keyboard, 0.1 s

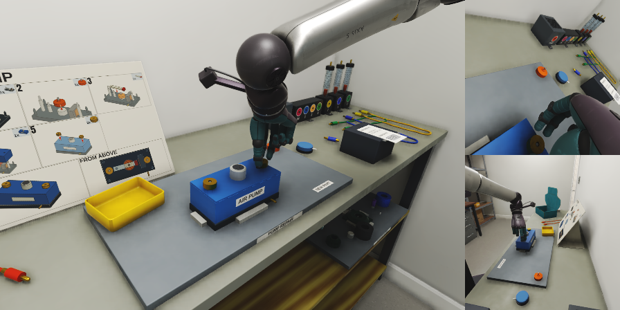R 76 267 533, 0 100 1, 38 -1 92, 30, tips 15 25 124, 23 70 125, 6 70 125, -10 40 67, -21 39 60. Camera 369, 2 45 90, 100 -5 0

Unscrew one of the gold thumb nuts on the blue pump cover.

> x6 thumb 0 2 0 index 0 -2 0 middle 0 -2 0
